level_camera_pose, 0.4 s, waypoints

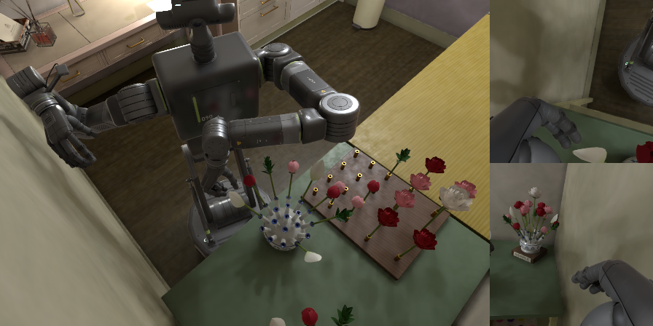R -443 673 512, 51 86 -8, 27 -25 -93, 96, tips 15 -12 123, 21 106 124, 4 106 125, -13 107 122, -28 104 102. L -76 817 454, 53 84 -13, 85 -52 10, 26, tips 14 -26 125, 23 -66 125, 6 -68 125, -10 -42 57, -22 -41 52. Base. Camera 1092, -3 83 55, 100 3 0
R389668378551586492527475407096t500500500i500500500m500500500r500500500l500500500 L481704363553584487585448510026t500500500i500500500m500500500r500500500l500500500 B500500500

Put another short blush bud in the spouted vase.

R390668378551586492527475407096 L494696364549586487584457533052t501513500i500485500m500487500r500501508l501501507
